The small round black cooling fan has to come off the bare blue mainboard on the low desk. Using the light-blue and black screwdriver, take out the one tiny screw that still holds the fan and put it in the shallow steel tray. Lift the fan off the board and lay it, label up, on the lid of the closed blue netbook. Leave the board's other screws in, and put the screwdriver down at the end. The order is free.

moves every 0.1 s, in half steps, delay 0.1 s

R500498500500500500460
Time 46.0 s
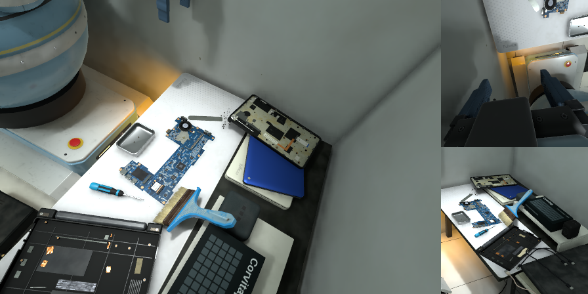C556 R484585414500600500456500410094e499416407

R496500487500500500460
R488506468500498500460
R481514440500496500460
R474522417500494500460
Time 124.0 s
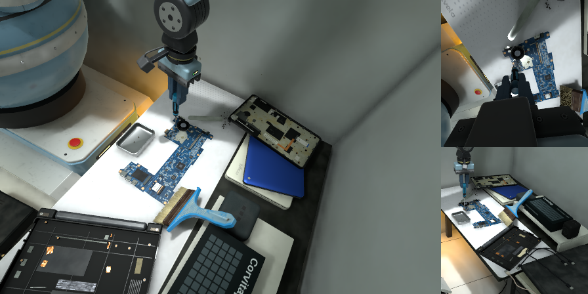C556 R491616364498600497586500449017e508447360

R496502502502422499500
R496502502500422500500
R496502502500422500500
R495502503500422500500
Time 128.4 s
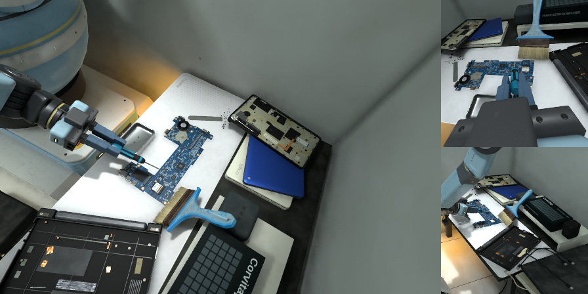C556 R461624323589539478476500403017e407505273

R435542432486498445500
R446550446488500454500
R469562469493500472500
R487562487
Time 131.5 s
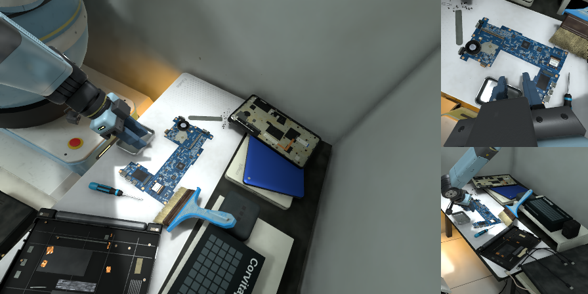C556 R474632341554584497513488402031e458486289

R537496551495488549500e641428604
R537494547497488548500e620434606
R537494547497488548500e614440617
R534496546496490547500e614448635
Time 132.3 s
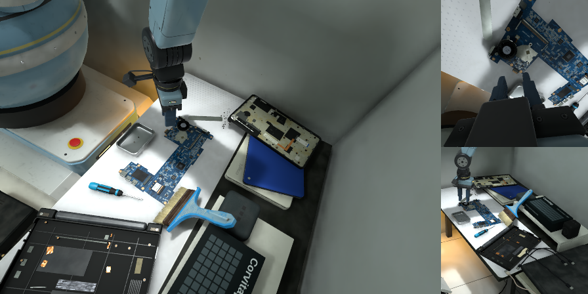C556 R486634360497600498533499406031e501468333

R502530499e515530526
Re504514504
hold
hold
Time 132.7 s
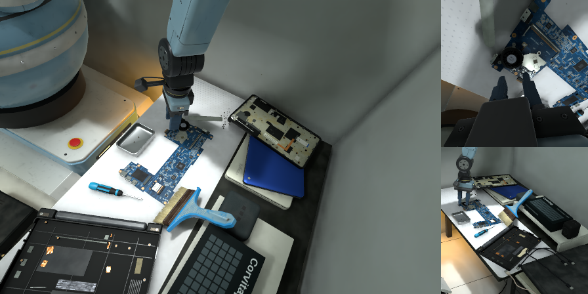C556 R488640362492600497534500406031e507473343

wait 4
R499498498500500500482
R499502498
R500506500
R500506500
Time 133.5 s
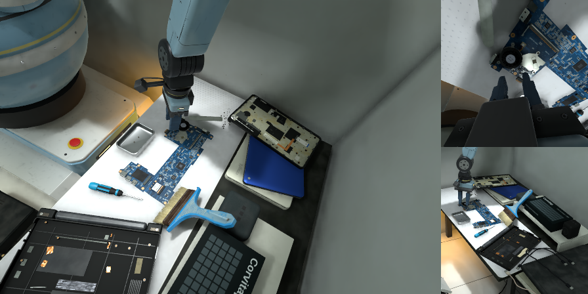C556 R488641361492600497534500406021e507474343

R500506500
R498506501
R498506501
R500506500
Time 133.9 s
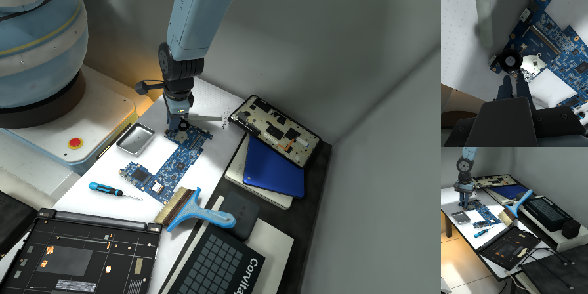C556 R488643361492600497534500406013e507475343

R500508500
R498508501
R500506500
hold
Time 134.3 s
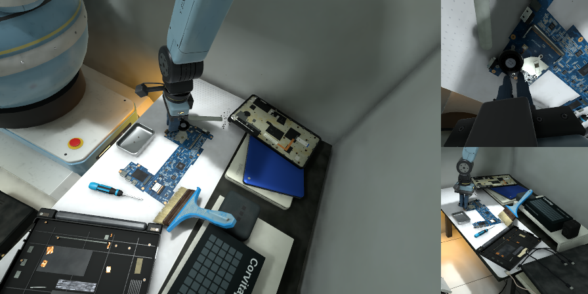C556 R488645362492600497534500406013e507478343

R500498500
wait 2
R500496500500500500497
R500496500500500500497
hold
R498498501500500500497
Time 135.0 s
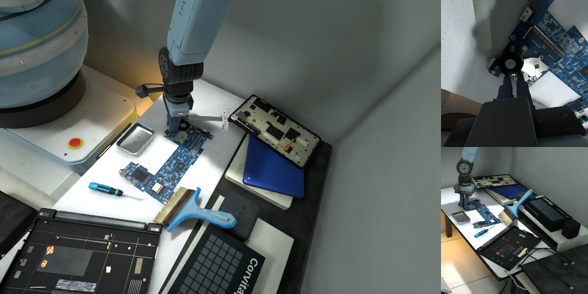C556 R488645361492600497534500406010e507478343

hold
R500498500500500500497
hold
hold
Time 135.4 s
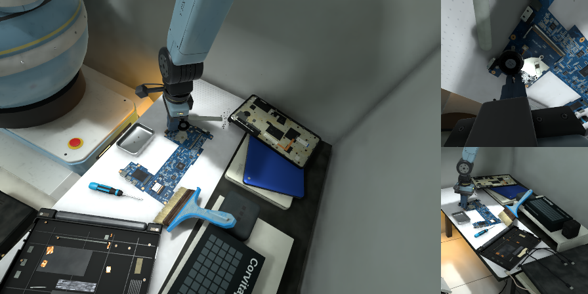C556 R488645361492600497534500406003e507478343

R500498500499500498506
hold
R498498501500500500500
hold
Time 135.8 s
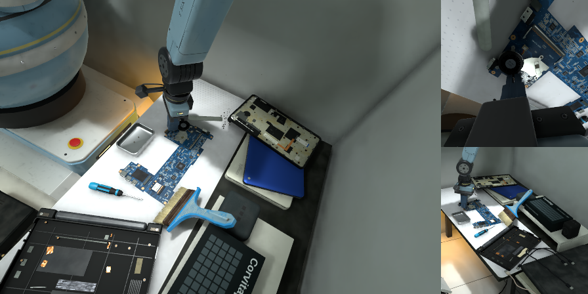C556 R488645361492600497534500406003e507478342

hold
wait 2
R500494500
R500492500
R500488500
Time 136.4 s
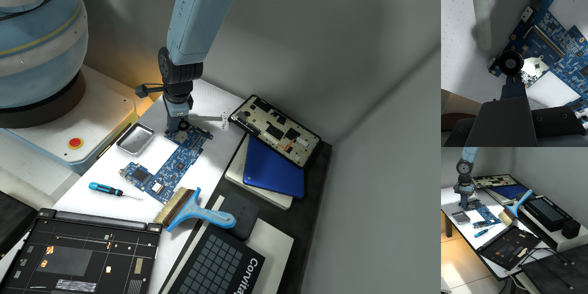C556 R488645362492600497534500406003e507478343

R500486500
hold
hold
hold
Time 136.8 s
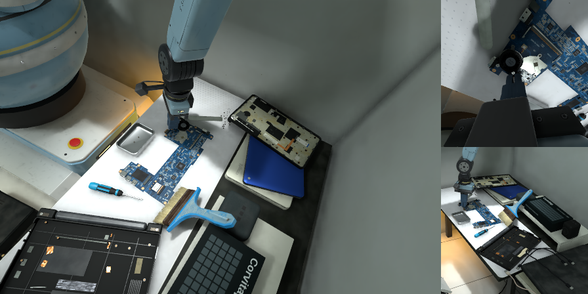C556 R488643361492600497534500406003e507476343

R497478499500502500500
R491460496501508502500
R477460485500524504500
R460474473500540509500
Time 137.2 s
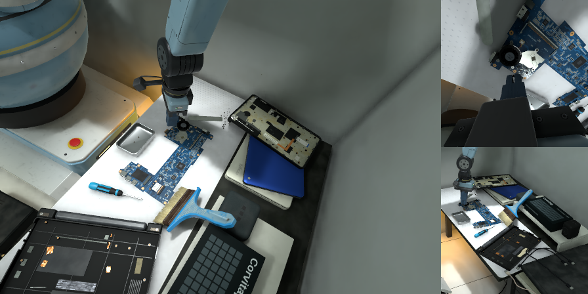C556 R487638361491600498530500405003e506472342

R450486467501550511500
R446490464501556511500e464498437
R445492465501558511500
R445494465501556511500
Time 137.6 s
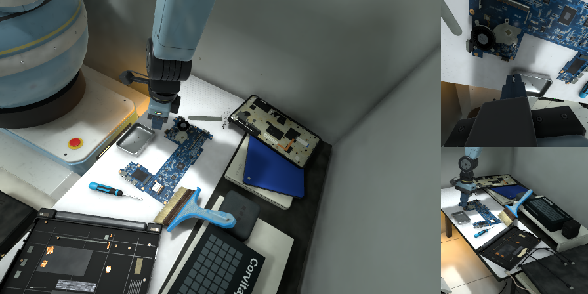C556 R476636354484599503492502400003e501469333

R450498467501552511500
R457504472501546511500
R471518481501530506500
R487528491499514503500
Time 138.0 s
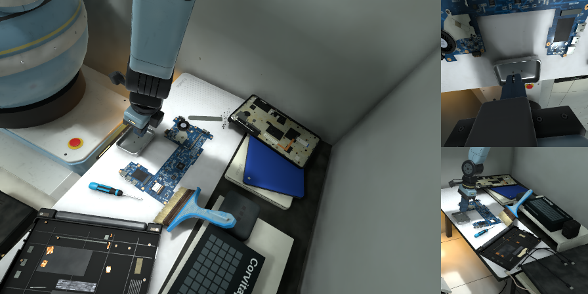C556 R466636347479597510458500409003e494470322

R496520497
hold
hold
hold
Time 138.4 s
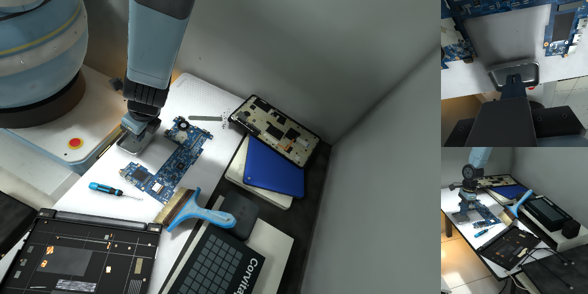C556 R465640347478597511455500411003e493475320

R500500500
R500504500
R500506500
R501506502
R501506502
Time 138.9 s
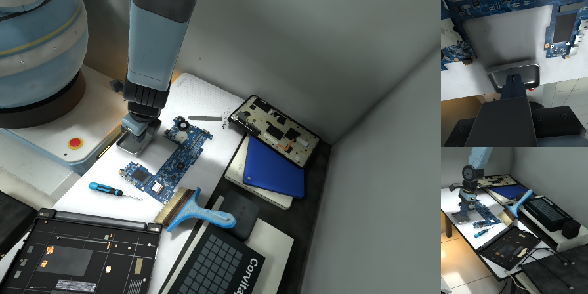C556 R466642346478597511455500411003e493476320

R500506500
R500506500
R500506500
R501506502
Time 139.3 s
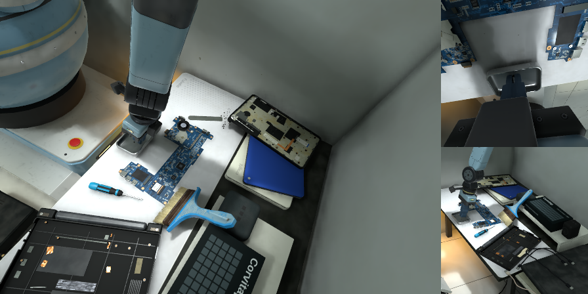C556 R466644347478597511455500411003e494478321

R500506500
R502504499
hold
hold
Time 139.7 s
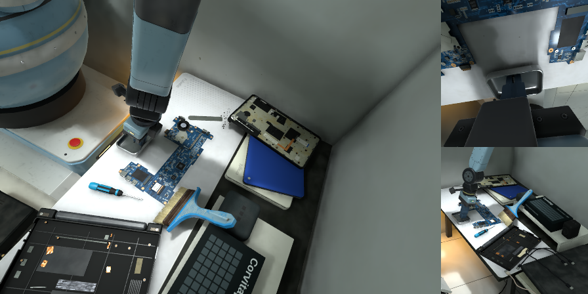C556 R466645347478597511455500411003e494479321

hold
R498498501500500500510
hold
hold
hold
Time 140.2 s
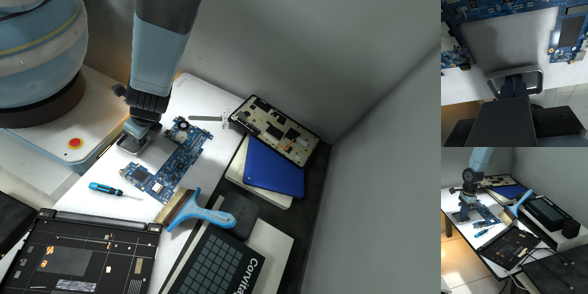C556 R466645347478597511455500411013e494479321

hold
hold
hold
hold
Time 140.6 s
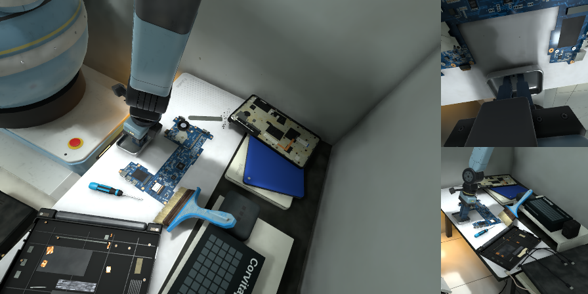C556 R466645347478597511455500411013e494479321

R500476500500500500538
R504456503498502496500
R525450514491508487500
R546460526481516476500
R571476534471522465500e415532410
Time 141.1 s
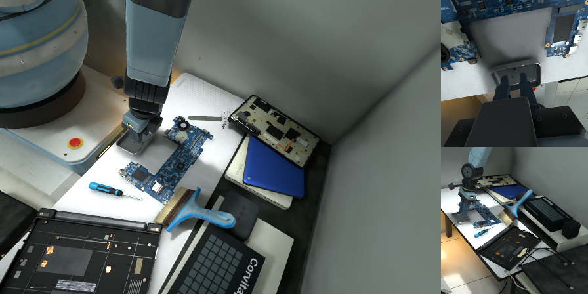C556 R468639348482598509453499412026e489474315

R585490540468526458500
R592494546466530454500
R589494543465530453500e494600496
R578500539470526457500e514600520
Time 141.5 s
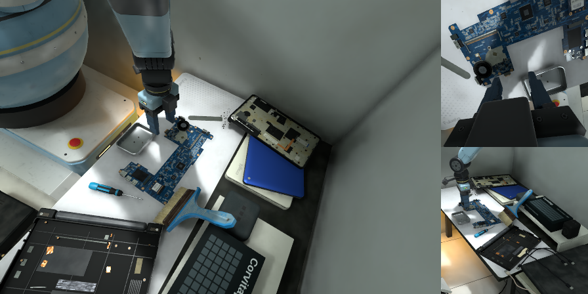C556 R484635356509599487437496423051e477484302

R563510533473520464500e523592533
R539524521482512478500
R517534512493506490500
R504524503498502496500
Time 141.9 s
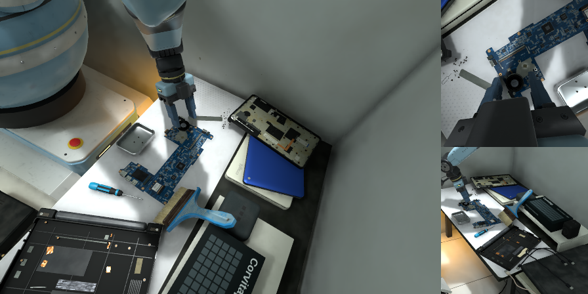C556 R498638362529590467425499433051e480502307

hold
hold
hold
R498500501
R498504501
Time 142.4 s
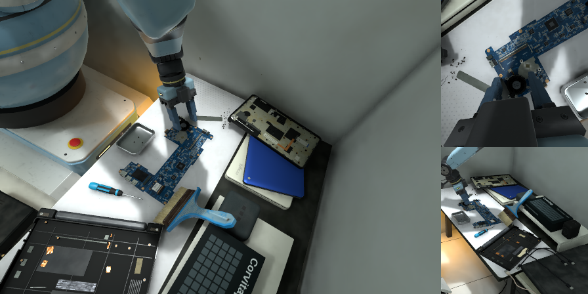C556 R498641363530589466425500434051e480505308

R500508500
R500508500
R499506503
R499506503
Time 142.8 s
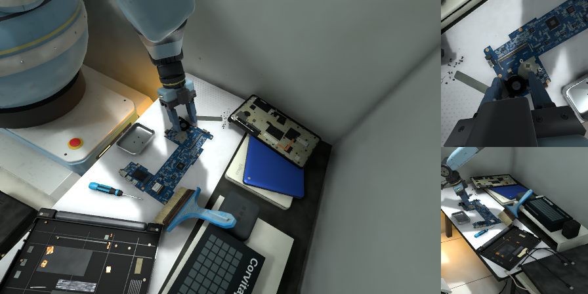C556 R498643362530589466425500434051e481507309

R500504500
hold
R500498500
hold
hold
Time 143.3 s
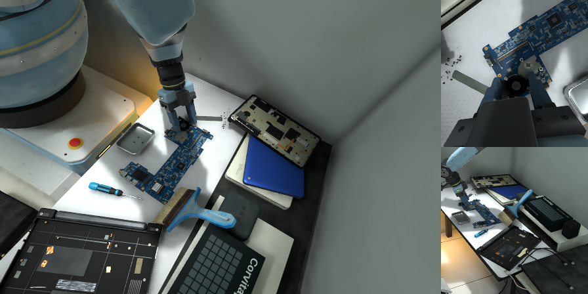C556 R498644363530589466425500434051e481508309

R500498500500500500494
hold
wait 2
R500496500499500498494
hold
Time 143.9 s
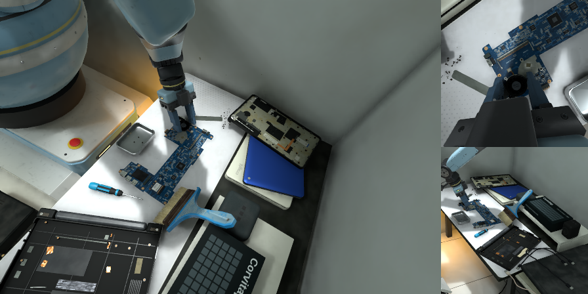C556 R498644363530589466425500434045e481508309

R498496501500500500494
hold
R500498500
hold
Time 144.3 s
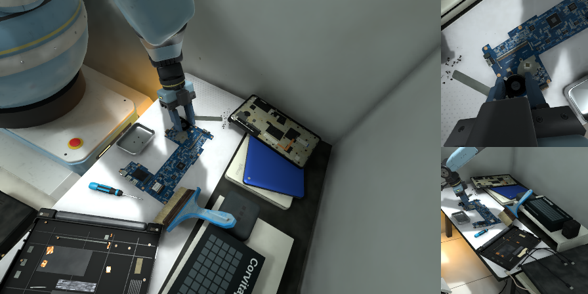C556 R498644363530589466425500434039e481508309

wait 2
R500486500
R500474500e496484493
R500454500e496468488
R502440499e499452489
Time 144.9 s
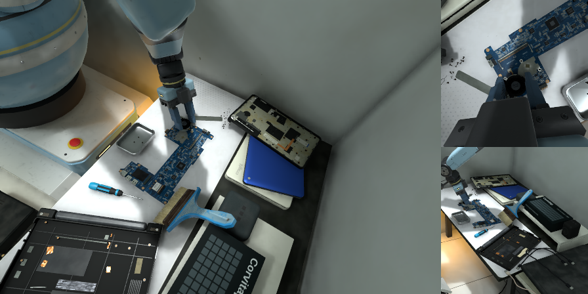C556 R498641363530589466425500434039e481506309

R525432488500494500500e505430493
R551438477500486500500e507420496
R576460469500480500500e510428502
R589484463500476500500e511446508
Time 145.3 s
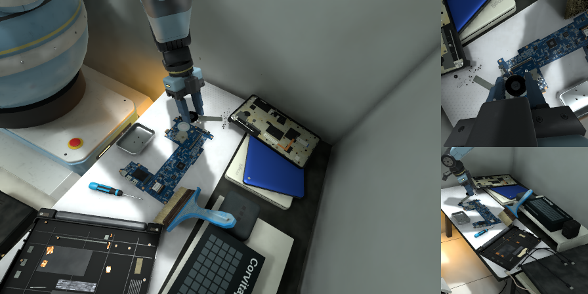C556 R505628359532589468429500429039e481493307

R596496459500474500500e512456510
R596496459500474500500e513462512
R596496459500474500500e513466513
R595496457500474500500e514470515
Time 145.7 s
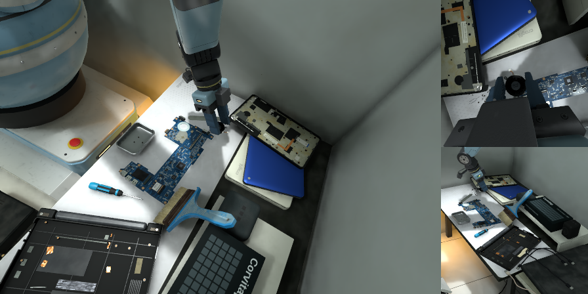C556 R528628350538589475446500416039e485481310

R595496457500474500500e516474519
R594496460499476498500
R587506463499478498500
R577516466500482500500
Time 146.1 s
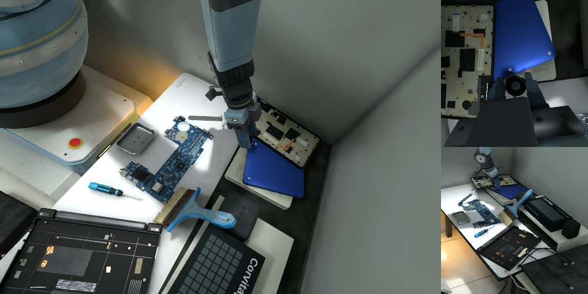C556 R546628342542589481460500408039e488477313

R553524476502488499500
R530526485e504532504
R513518494e500526500
Re501510502
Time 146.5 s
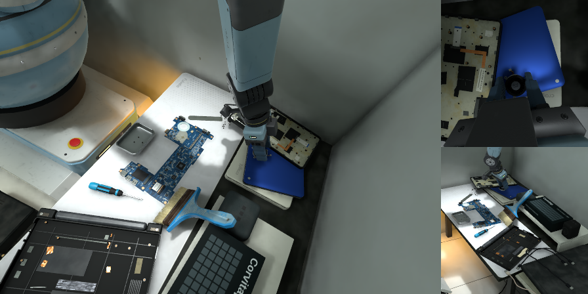C556 R556634338543589485466501406039e491482317

hold
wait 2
R498500501
R500504500
R500506500
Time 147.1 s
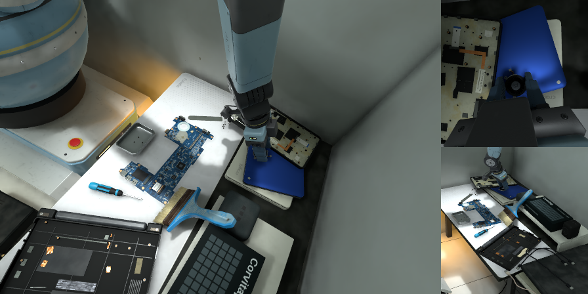C556 R556634338543589485466500406039e491482317

R498504501
R498504501
R498506501
R498506501
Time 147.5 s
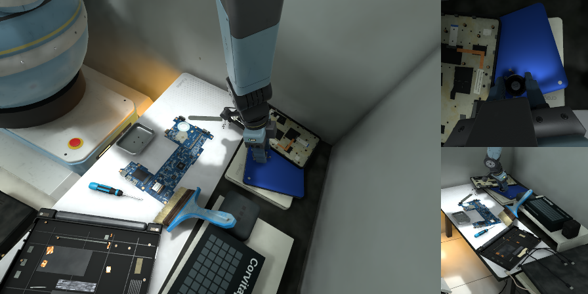C556 R556636337543589485466500406039e491483318

R500496500
hold
hold
R498498501
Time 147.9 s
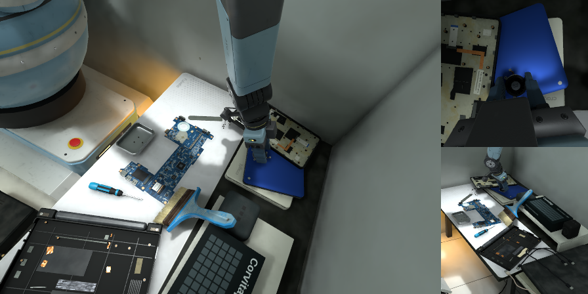C556 R556636337543589485466500406039e491483318

hold
hold
R498498501500500500517
hold
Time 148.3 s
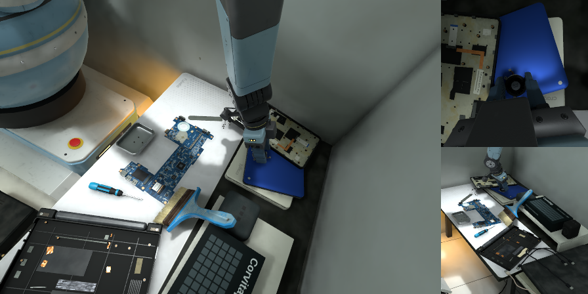C556 R556636337543589485466500406039e491483318

hold
hold
R500496500
hold
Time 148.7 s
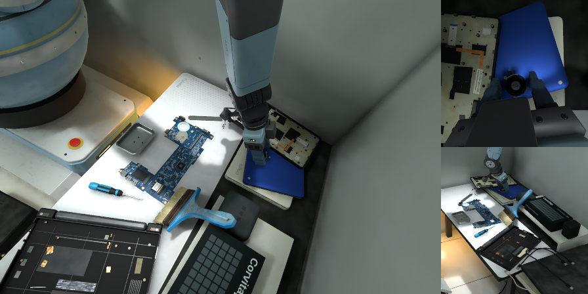C556 R556636337543589485466500406056e491483318

hold
hold
R495472503
R487446504
R464428513
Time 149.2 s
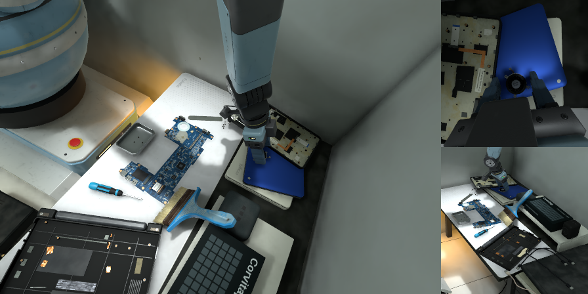C556 R555633338543589485466500406056e491482318

R439428521e474436475
R426430526e467442470
R424440527e469452473
R437454522e475464481
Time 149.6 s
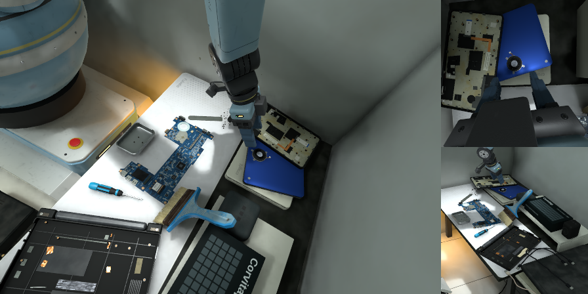C556 R541617343543589485466500406056e485466312

R457470517e483478488
R479484506e492490493
R493494504e497498499
hold
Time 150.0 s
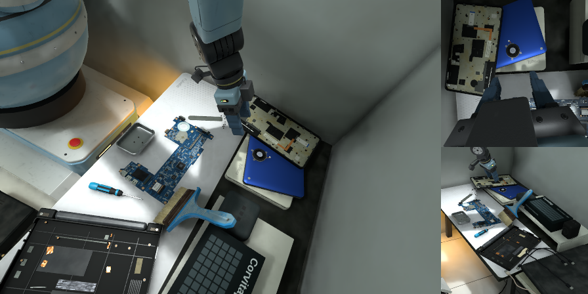C556 R535613345543589485466500406056e482462310

hold
hold
hold
hold
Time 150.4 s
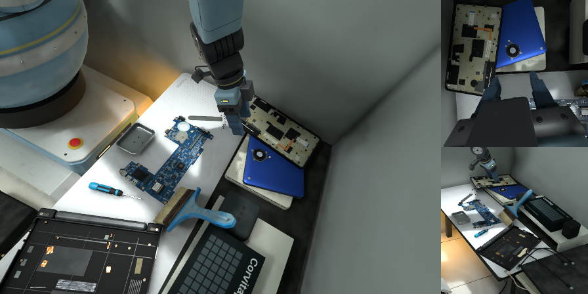C556 R535613345543589485466500406056e482462310

hold
hold
hold
hold
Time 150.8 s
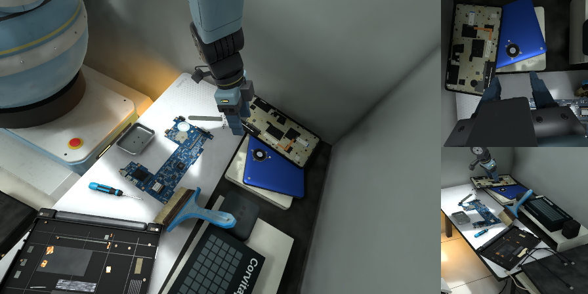C556 R535613345543589485466500406056e482462310

done
